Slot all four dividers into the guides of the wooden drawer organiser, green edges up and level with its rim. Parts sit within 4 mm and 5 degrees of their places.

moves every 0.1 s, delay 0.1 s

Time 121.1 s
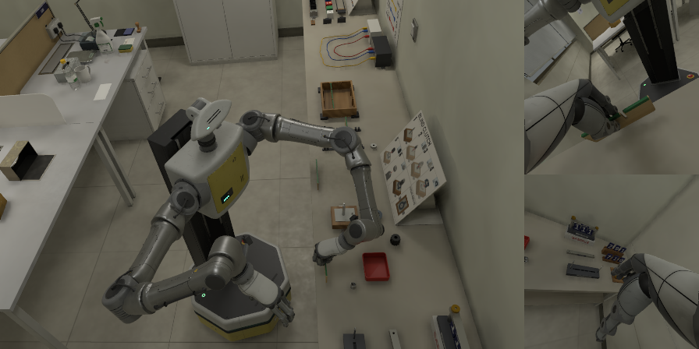C546 R479780383500600500584500446104t509490633i525612635m507613635r489613631e379762385 L524845457493600500600507503001t517459634i526443636m506442635r489456564e551766534

L500450501t501489496r500499498
L500452502t500489496
L499462502t500489496r500498499
L499473501t500489497
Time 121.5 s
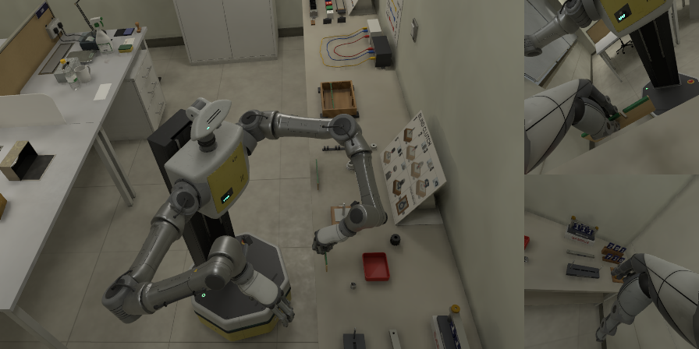C546 R479780383500600500584500446104t509490633i525612635m507613635r489613631e379762385 L524825457493600499600507503001t517459634i526443636m506442635r489455561e550754537

L500486501t500489497
L500494501t500489497
Lt500489496
Lt500489496
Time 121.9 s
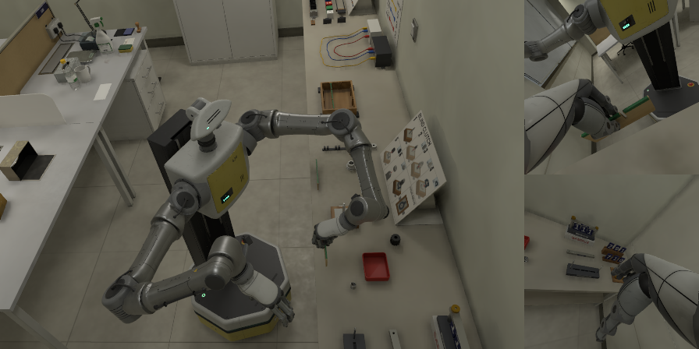C546 R479780383500600500584500446104t509490633i525612635m507613635r489613631e379762385 L524818457493600500600507503001t517459634i526443636m506442635r489453560e550751537

Lt500489496 B500501501
Lt500489496 B498508507
Lt500489496 B494521517
Lt500489496 B490535529
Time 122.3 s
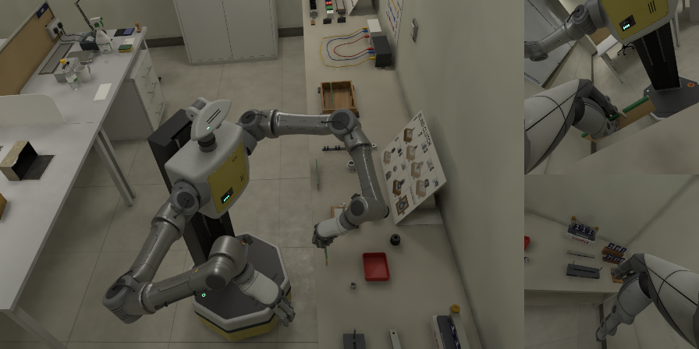C546 R480780383500600500584500446104t509490633i525612635m507613635r489613631e380762386 L525818458493600500600507504001t517459634i526443636m506442635r489453560e550751539

Lt500489497i498507498 B487547540
Lt500489497 B484555547
Lt500489496 B483558549
Lt500489496 B484556548
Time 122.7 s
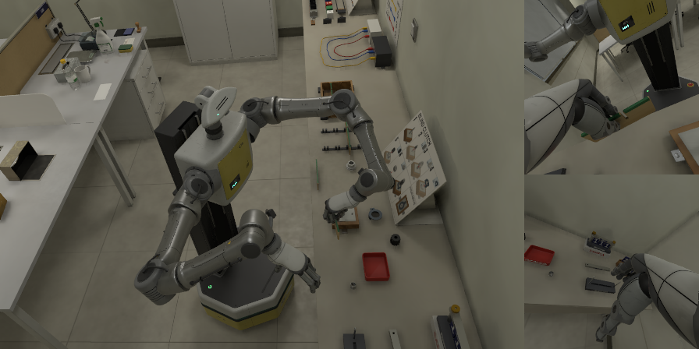C546 R502779411500600500590500455104t509490633i525612635m507613635r489613631e402762401 L539818490493600499599508514001t517460634i526443636m506442635r489453560e555751572

L497499498t500489496 B486550543
Lt500489496 B489539534
Lt500489496 B493525522
Lt500489496 B497513512
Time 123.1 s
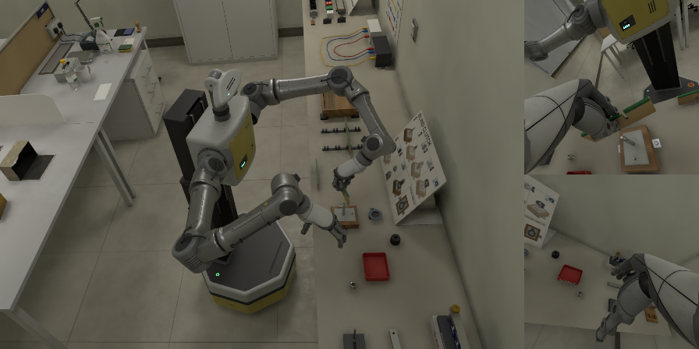C546 R523779443500600500594500467104t509490633i525612635m507613635r489613631e424762421 L549818526493600498596508526001t517460634i526444636m506442635r489453560e555751609

Lt500489496 B499512510
Lt500489496 B500522518
Lt500489497m500504498 B500537530
Lt499489497 B499549540
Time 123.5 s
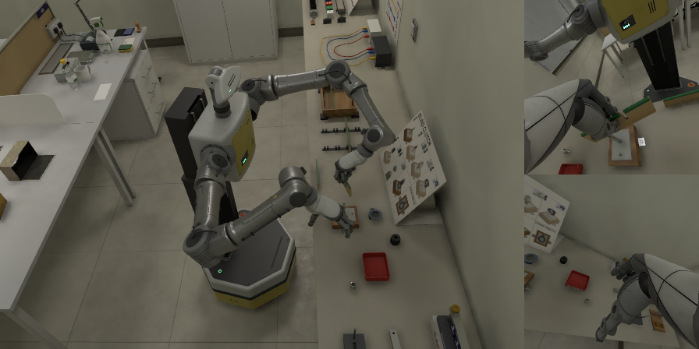C546 R529781451500600501596500471104t509490633i525612635m506613635r489613631e432762428 L552818535493600499595507530001t517460634i526444636m506442635r489453560e555751621

Lt499489497 B498557547
Lt499488496 B498560549
Lt499488496 B499559548
Lt499489496 B499552543
